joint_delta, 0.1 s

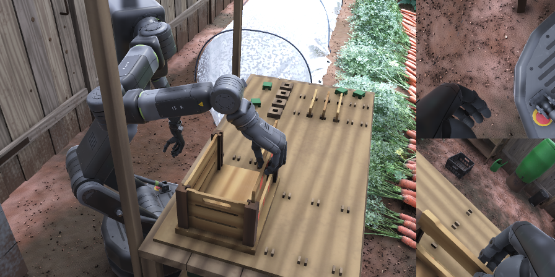R joints 103 134 -85 99 85 -69 -1, 122 -706 1041, -1 2 -100, 82 -57 -3, 3, tips 15 36 125, 22 55 126, 4 54 125, -12 50 122, -28 50 109. L joints 22 20 -97 33 66 -24 28, 170 250 411, -65 5 -76, -76 8 65, 42, tips 15 -18 125, 21 -75 125, 4 -75 125, -12 -76 122, -27 -78 109. Torso joints 326. Base. Camera -329 -1367 1672, 33 75 -57, 91 -41 -1

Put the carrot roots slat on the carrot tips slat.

R504502487501497510499497t500516494i499489496m500499500r501495498 L500500500500500500500499t500500499i500500500m500500500r500500500l500500500 B500500500
